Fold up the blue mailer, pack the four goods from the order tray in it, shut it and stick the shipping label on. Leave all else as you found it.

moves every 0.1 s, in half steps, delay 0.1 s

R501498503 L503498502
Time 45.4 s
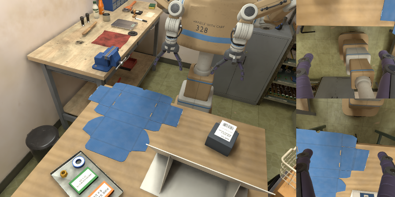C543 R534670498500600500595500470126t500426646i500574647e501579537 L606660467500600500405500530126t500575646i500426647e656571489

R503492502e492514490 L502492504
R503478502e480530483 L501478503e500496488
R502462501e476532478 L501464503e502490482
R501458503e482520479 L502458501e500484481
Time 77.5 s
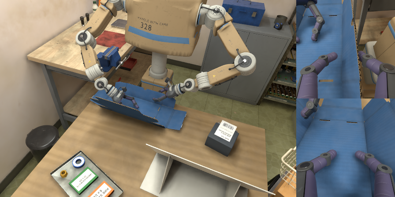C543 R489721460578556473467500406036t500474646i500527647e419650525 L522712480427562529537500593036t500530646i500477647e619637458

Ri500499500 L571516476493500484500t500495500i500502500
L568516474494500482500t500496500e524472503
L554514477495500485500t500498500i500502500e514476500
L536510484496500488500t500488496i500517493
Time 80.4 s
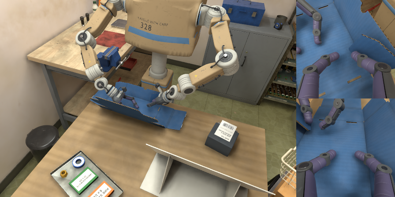C543 R489721460578556473467500406036t500473646i500526647e419650525 L513715470452574546569500572023t500519646i500480647e592629449

L510494492500494500500
Rt500500501 L524486473498482499500t500502500
L540478459500472500500
L559478459500466500500
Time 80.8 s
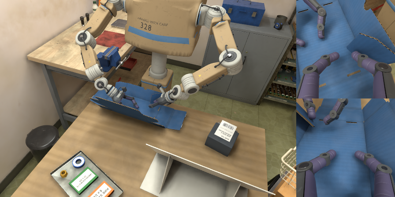C543 R489721460578556473467500406036t500473646i500526647e419650525 L517714466448575541562500578024t500520646i500480647e596629449

L568480474500466500500
L571474492500470500500e593480525
L562468503499476502500e580476526
L537468483500484500500t500499500
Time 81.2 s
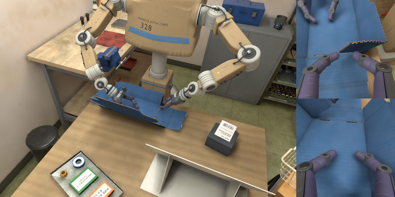C543 R489721460578556473467500406036t500474646i500526647e419650525 L530709461440575528542500591025t500521646i500480647e616626453

L508472453
L487474433
L481474425500500500500
L481474425
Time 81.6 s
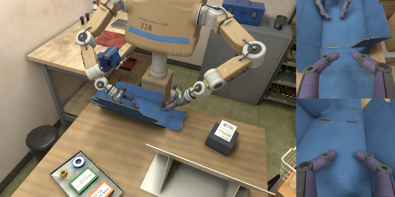C543 R489721460578556473467500406036t500473646i500526647e419650525 L532703450438574525538500593024t500520646i500480647e620622454

L483476426
L481476425
L480482426e442488480
Ri500498499 L477504434e430500480
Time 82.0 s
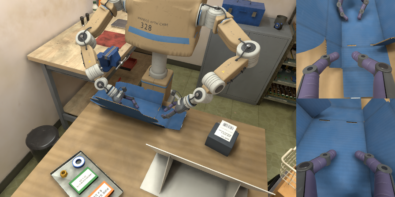C543 R489721460578556473467500406036t500473646i500526647e419650525 L528698433438574525538500593024t500520646i500480647e611619450

Rt500499500 L474530451e427518488
L480550476
L491560499
Ri500498500 L503564521
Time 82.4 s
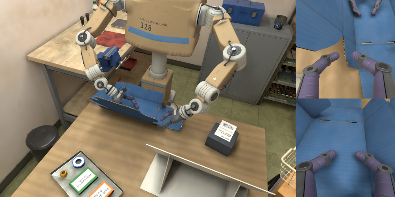C543 R489721460578556473467500406036t500473646i500526646e419650525 L523706424438574526538500592024t500520646i500480647e598622447

L513558539
Rt500500501 L517530553
L516498557
L507478565500496500500
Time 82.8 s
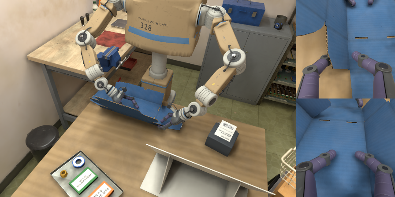C543 R489721460578556473467500406036t500473646i500526646e419650525 L526715433438575525538500593024t500520646i500479647e600629449

L490472569502492501500e542490507
L467480569502484501500i500503499e525498506
Ri500498501 L448490562500474500500e507516507
L434500549500470500500e487532506
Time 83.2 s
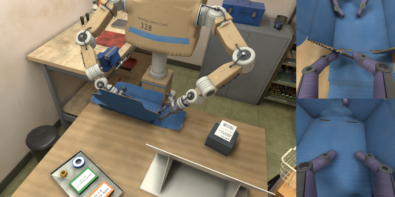C543 R490721460578556473467500406036t500474646i500526646e419650525 L522712446436575518528500596029t500523647i500477647e610627451

R499514506501500503500 L426510532499468502500t500496499i500504499e465540504
Rt500499501 L433516513499468502500t500499500e458536502
R500514507 L447516498500474500500
Ri500499500 L468510494500484500500t500501500i500499501
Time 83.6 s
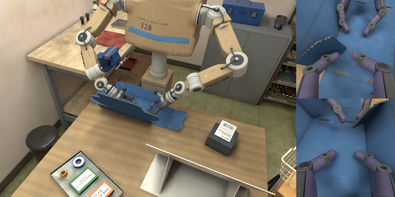C543 R489721460578556473467500406036t500473646i500525647e419650525 L508714451434575504505500600022t500520646i500481646e605634452

L488502497
L497500501499498502500
L502500501
Ri500499500 L514494504500506500500i500499500
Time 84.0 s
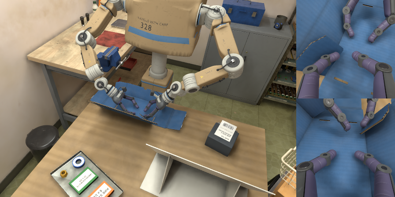C543 R489721460578556473467500406036t500474646i500525647e419650525 L505715450433574500500500600023t500521646i500481647e601637453

Rt500499500 L531488507500514500500
L552482504500524500500
Ri500499500 L566476496500534500500
Ri500500501 L568476478500536500500
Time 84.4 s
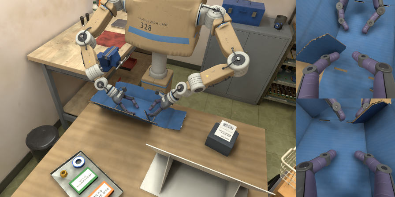C543 R489721460578556473467500406036t500473646i500525646e419650525 L513713451434574509513500599024t500521646i500480646e607634452

R499510509i500500501 L561478462502532501500
R501498510501502503500i500501500 L553476456503526502500e502462489
R502486513501506503500e482492510 L550472461503520507500e506468494
R503488518501512503500 L563474482505512515500
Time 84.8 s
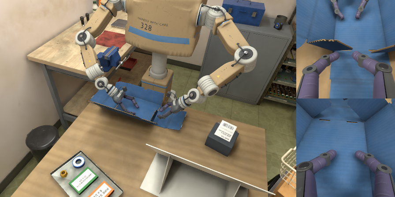C543 R490721461577557472466500406037t500473646i500526647e418650526 L526708443436573523534500594024t500521646i500480647e612626451

R503498521500518500500 L576484507510504522500
R504512517t500501500 L573490519510502525500
R500516507 L560492516508500521500
R499514502 L534496509506500513500
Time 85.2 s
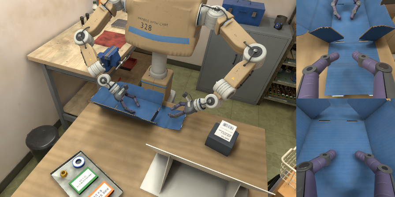C543 R490721463575557465458500409037t500473646i500526646e415652531 L540704444426561530538500593024t500521646i500480647e623625456

hold
R496514502501502503500
hold
R498512503
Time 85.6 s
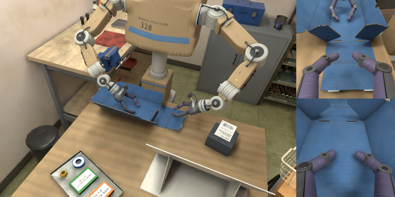C543 R490721463575556465458501409037t500472646i500526646e415652531 L543704444424557531538500593024t500521646i500480647e626626458

hold
Rt500502500
Ri500501501 Lt500512503i500488503
Lt500542502i500460502
Lt500563492i500434491
Rt500503500 Lt500559483i500433481
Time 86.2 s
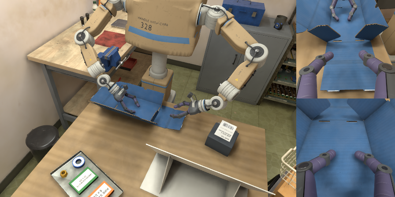C543 R490721463575556465458501409037t500472646i500526646e415652531 L543704444424557531538500593051t500535649i500468650e626626458

Ri500501501 Lt500543478i500452479
hold
hold
hold
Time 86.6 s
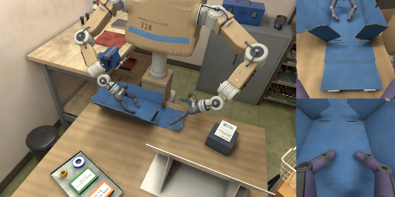C543 R490721463575556465458500409037t500472646i500525646e415652531 L543704444424557531538500593126t500595632i500401631e626626458

Rt500504500i500502501 Lt500501498
L494502501501502503500i500499499
L484512499504504505500
L469524497508508510500
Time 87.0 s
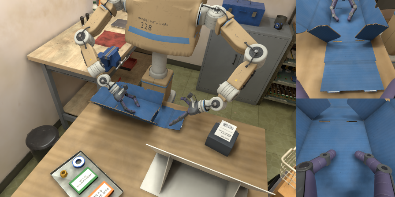C543 R490721463575556465458500409037t500473646i500526647e415652531 L542705444424556532538500592126t500601627i500398629e625627458

L457532497510512514500
L453536497510512514500
Rt500504499 L450538497510512514500
L449536506509510512500
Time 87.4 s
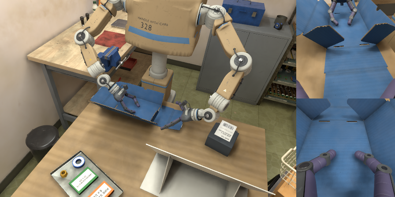C543 R490721463575556465458500409037t500473646i500526647e415652531 L533712443422546543546496588126t500601627i500398628e611635454

L449528518505506510500
L451520526502502508500
Rt500505499 L453512530500500507500
L462506531499500509500
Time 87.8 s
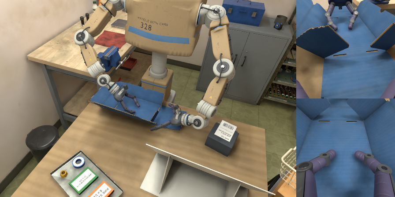C543 R490721463575556465458500409037t500473646i500526647e415652531 L522718447421538548551497586126t500601627i500398628e595645456

Ri500502501 L483498532494502513500
L503494533488504516500
Rt500505499 L514492535485504517500
Ri500503501 L509494534490496513500
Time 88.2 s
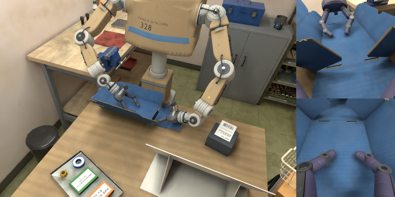C543 R490721463575556465458500409037t500473646i500526647e415652531 L519718453419533548552505585126t500601627i500397628e597648458

L495496527494484506500
L487492518501480503500
Rt500505499 L485484509511482502500i500501501
L485476505517486503500
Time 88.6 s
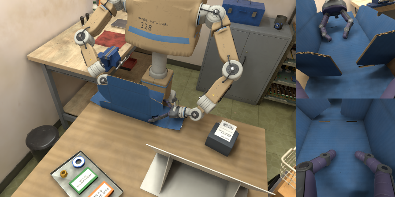C543 R490721463575556465457500409036t500473646i500526646e415652531 L518717458413531539544511589126t500601627i500397628e607650461

L489476503517492503500
L492480502515496502500i500502501
L494488501
L497494501i500502501
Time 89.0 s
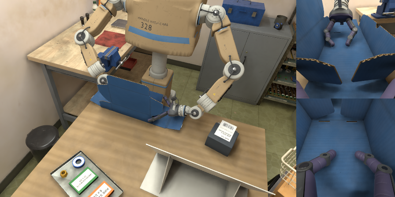C543 R490721463575556465457500409036t500473646i500526646e415652531 L516713458410525536538500593126t500602626i500398629e610651463

Rt500505499
Li500499499
R499498502500500500500 Li500498498
Ri500503502 Li500497498
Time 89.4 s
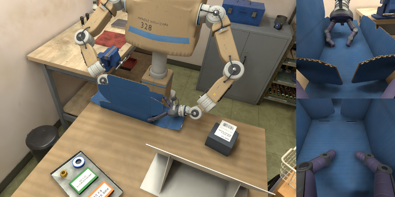C543 R490721463575556465457500409036t500474646i500526646e415652531 L516712458410524536537500593126t500602626i500400630e610651463

Rt500501500
Rt500497501 Li500497498
Rt500496501
R501496503i500502500
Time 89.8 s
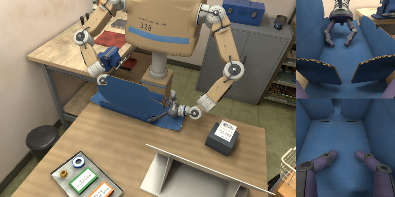C543 R490721463575556465457500410034t500476646i500527648e415652532 L516712458410524537538500593126t500602626i500396627e610651463

hold
Li500501501
Ri500499499 Li500502501
Ri500498499
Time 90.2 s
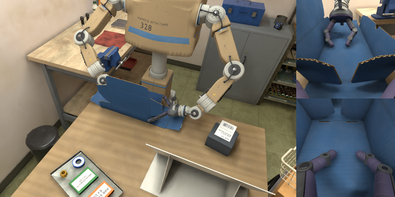C543 R490721463575556465457500410038t500474646i500528647e415652531 L516712458410524537538500593126t500602626i500396627e610651463

Rt500495500i500502499 Lt500497502i500505504
Lt500493505i500507506
Lt500489508i500512509
Rt500499500 Li500513510
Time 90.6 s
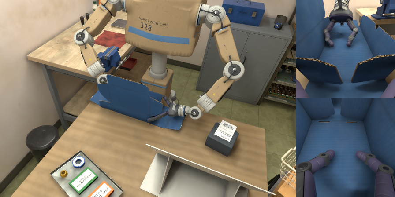C543 R490720463575556465457500409043t500470646i500529646e415652531 L516712458410524537538500593126t500599628i500400631e610651463

R498500503 L499498502t500492506i500513508
R497504505499500502500 Lt500494504i500511506
R492500509501500503500 Lt500494504i500510505
R480482521 Lt500490506i500516506
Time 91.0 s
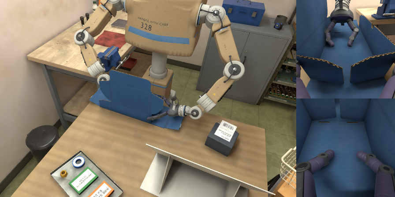C543 R490721464575556465458500409043t500470646i500529646e415652532 L516712457410524536538501593126t500591634i500410637e610651463

R463460529502498501500 L499500502t500487508i500515506
R444446538500496500500 Lt500488507
R427444542
R420446542500504500500 L500500500
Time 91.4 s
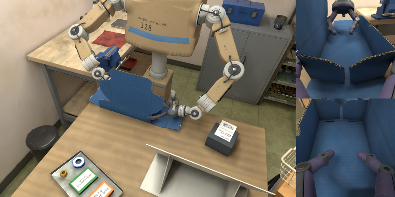C543 R482714469574558466458500409044t500470646i500530646e407648537 L516712457410524537538500592126t500588637i500415639e610651463

R417444538500512500500 L500500500500500500500i500512506
R416444537501516498500e450452573
R414448532499518497500e457450570
R419460520499516497500 L503502499
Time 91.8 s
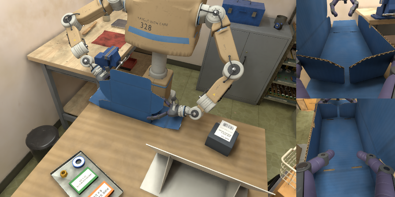C543 R462701478571558459450500414044t500470646i500530646e395638552 L516712457410524537538500592126t500587637i500414638e609651463

R427472511500512500500 L501504498
R451484503 L501508498
R474492500500502500500 L503508499
L503510499
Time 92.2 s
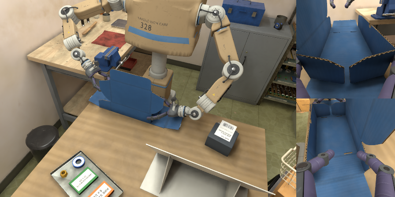C543 R449696479567558454444500417044t500470646i500530646e390631562 L516712457410524537538500592126t500587637i500414638e609651463

hold
hold
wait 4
R503498499
hold
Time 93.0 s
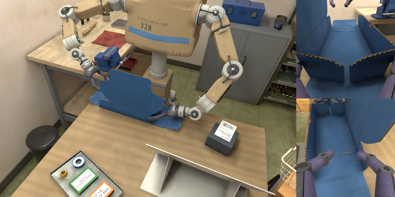C543 R448696479567557454443500418044t500470646i500530646e390631562 L516713457410524537538500592126t500588637i500414638e608652463

hold
R494504480
R483512459
R481526451500498500500
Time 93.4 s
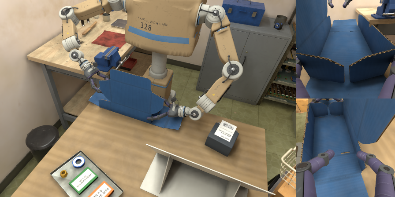C543 R447698476568557454443500418044t500470646i500530646e390632560 L516713457410524537538500592126t500588637i500414638e608652463

R486540458
R494554480
R503558507500498500500
R517540537500496500500
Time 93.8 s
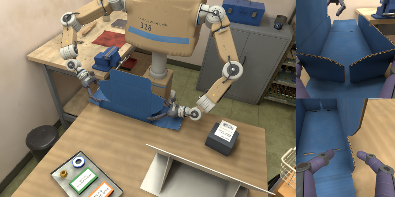C543 R444708469568557455445500417044t500470646i500530646e394637551 L516713457410524537538500592126t500588637i500414639e608652463

R532516555499492502500
R547502553499488502500
R561500538500488500500e501500503
R570500513500492500500 Lt500489506i500511505
